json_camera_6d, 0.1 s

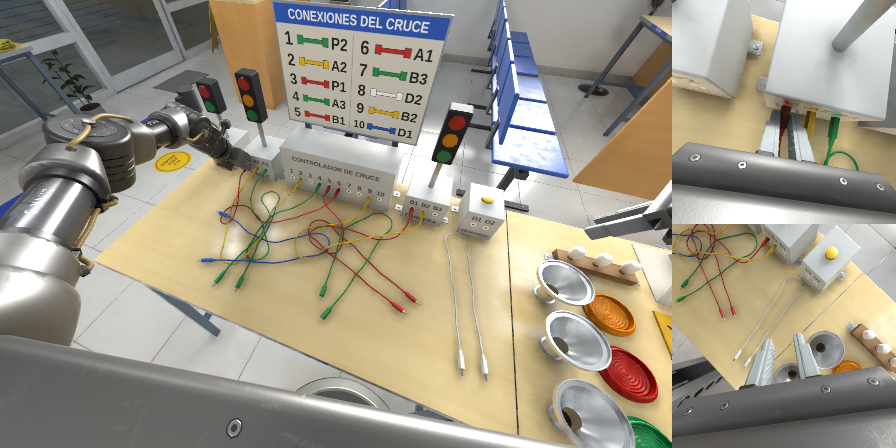R 432 4 407, -25 30 92, 81 -46 36, 26. L -316 -200 877, 19 16 97, 94 27 -22, 12. Base. Camera 618, 0 -63 -78
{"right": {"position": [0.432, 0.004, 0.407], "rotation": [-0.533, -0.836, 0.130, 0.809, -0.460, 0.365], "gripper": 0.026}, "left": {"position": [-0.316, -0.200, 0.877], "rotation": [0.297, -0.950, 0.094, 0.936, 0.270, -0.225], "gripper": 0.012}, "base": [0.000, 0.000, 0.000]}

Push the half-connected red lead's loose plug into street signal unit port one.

{"right": {"position": [0.432, 0.003, 0.409], "rotation": [-0.533, -0.836, 0.132, 0.810, -0.459, 0.366], "gripper": 0.026}, "left": {"position": [-0.316, -0.204, 0.880], "rotation": [0.292, -0.953, 0.076, 0.938, 0.269, -0.219], "gripper": 0.000}, "base": [0.000, 0.000, 0.000]}
